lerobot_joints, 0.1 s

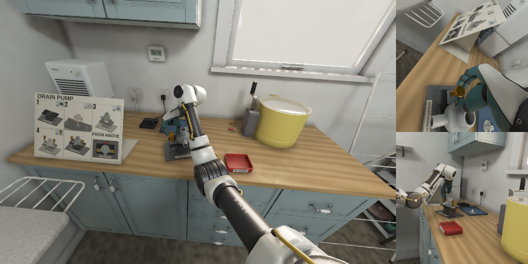R joints 67 13 75 38 -109 -35, 646 -251 126, 0 0 -100, 69 72 0, 25, tips 15 27 124, 24 67 125, 7 66 125, -10 40 61, -21 40 55. Torso joints 267. Base. Head -32 28. Camera 123 -52 504, 69 -46 -55, -53 -85 5
{"j1.pos": 67.1, "j2.pos": 12.7, "j3.pos": 75.2, "j4.pos": 38.0, "j5.pos": -108.6, "j6.pos": -34.6, "grip.pos": 26, "thumb_x.pos": 15.4, "thumb_y.pos": 26.8, "thumb_z.pos": 124.0, "index_x.pos": 24.1, "index_y.pos": 66.9, "index_z.pos": 124.9, "middle_x.pos": 6.5, "middle_y.pos": 66.2, "middle_z.pos": 125.0, "ring_x.pos": -9.9, "ring_y.pos": 40.1, "ring_z.pos": 61.2, "little_x.pos": -20.9, "little_y.pos": 39.7, "little_z.pos": 55.2, "t1.pos": 266.6, "forward.pos": 0.0, "left.pos": 0.0, "turn_left.pos": 0.0, "pan.pos": -31.9, "tilt.pos": 28.3}

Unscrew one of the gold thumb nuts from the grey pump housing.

{"j1.pos": 61.8, "j2.pos": 6.9, "j3.pos": 85.1, "j4.pos": 16.0, "j5.pos": -105.0, "j6.pos": -10.8, "grip.pos": 30, "thumb_x.pos": 15.7, "thumb_y.pos": 25.9, "thumb_z.pos": 123.9, "index_x.pos": 24.1, "index_y.pos": 68.8, "index_z.pos": 124.9, "middle_x.pos": 6.5, "middle_y.pos": 67.9, "middle_z.pos": 124.9, "ring_x.pos": -10.0, "ring_y.pos": 40.6, "ring_z.pos": 60.9, "little_x.pos": -20.3, "little_y.pos": 39.7, "little_z.pos": 54.9, "t1.pos": 266.6, "forward.pos": -0.1, "left.pos": 0.0, "turn_left.pos": 0.0, "pan.pos": -31.9, "tilt.pos": 28.3}
